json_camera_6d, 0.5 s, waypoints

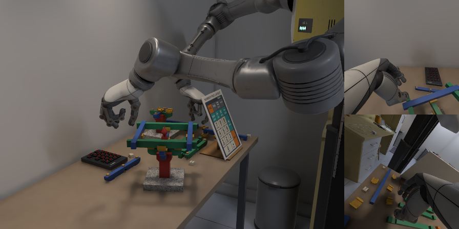R 112 19 1392, 3 95 32, 78 18 -60, 39, tips 14 23 134, 26 78 135, 7 78 135, -11 43 71. L -134 18 907, 4 77 63, 100 -4 -1, 25, tips 15 -30 134, 26 -71 136, 7 -72 136, -11 -43 71. Base. Camera 1288, 0 -96 -29
{"right": {"position": [0.112, 0.019, 1.392], "rotation": [0.628, -0.269, 0.730, 0.777, 0.180, -0.603], "gripper": 0.039, "thumb": [0.014, 0.023, 0.134], "index": [0.026, 0.078, 0.135], "middle": [0.007, 0.078, 0.135], "ring": [-0.011, 0.043, 0.071]}, "left": {"position": [-0.134, 0.018, 0.907], "rotation": [-0.014, -0.633, 0.774, 0.999, -0.036, -0.012], "gripper": 0.025, "thumb": [0.015, -0.030, 0.134], "index": [0.026, -0.071, 0.136], "middle": [0.007, -0.072, 0.136], "ring": [-0.011, -0.043, 0.071]}, "base": [0.000, 0.000, 0.000]}

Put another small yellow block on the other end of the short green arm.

{"right": {"position": [0.140, 0.061, 1.406], "rotation": [0.331, -0.271, 0.904, 0.944, 0.090, -0.319], "gripper": 0.039, "thumb": [0.014, 0.023, 0.134], "index": [0.026, 0.078, 0.135], "middle": [0.007, 0.079, 0.135], "ring": [-0.011, 0.044, 0.071]}, "left": {"position": [-0.134, 0.018, 0.907], "rotation": [-0.014, -0.633, 0.774, 0.999, -0.036, -0.012], "gripper": 0.025, "thumb": [0.015, -0.029, 0.134], "index": [0.026, -0.071, 0.136], "middle": [0.007, -0.072, 0.135], "ring": [-0.011, -0.043, 0.071]}, "base": [0.000, 0.000, 0.000]}
